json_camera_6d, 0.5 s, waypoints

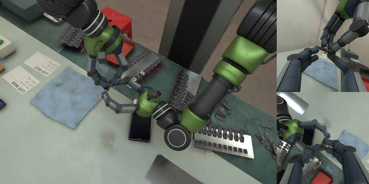R -82 -34 531, 0 75 66, -98 12 -13, 12, tips 0 -15 146, 12 14 146, -12 14 147. L -83 -4 550, -96 -28 -8, 22 -88 42, 21, tips 0 20 146, 12 -19 147, -12 -19 147. Camera 621, 9 -54 -84
{"right": {"position": [-0.082, -0.034, 0.531], "rotation": [0.177, 0.646, -0.743, -0.984, 0.117, -0.133], "gripper": 0.012, "thumb": [0.000, -0.015, 0.146], "index": [0.012, 0.014, 0.146], "middle": [-0.012, 0.014, 0.147]}, "left": {"position": [-0.083, -0.004, 0.550], "rotation": [0.192, -0.382, -0.904, 0.223, -0.880, 0.420], "gripper": 0.021, "thumb": [0.000, 0.020, 0.146], "index": [0.012, -0.019, 0.147], "middle": [-0.012, -0.019, 0.147]}}

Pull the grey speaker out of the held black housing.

{"right": {"position": [-0.082, -0.031, 0.534], "rotation": [0.164, 0.648, -0.744, -0.986, 0.104, -0.127], "gripper": 0.012, "thumb": [0.000, -0.015, 0.146], "index": [0.012, 0.014, 0.146], "middle": [-0.012, 0.014, 0.146]}, "left": {"position": [-0.083, -0.004, 0.549], "rotation": [0.199, -0.398, -0.895, 0.222, -0.872, 0.437], "gripper": 0.021, "thumb": [0.000, 0.020, 0.146], "index": [0.012, -0.018, 0.147], "middle": [-0.012, -0.018, 0.146]}}
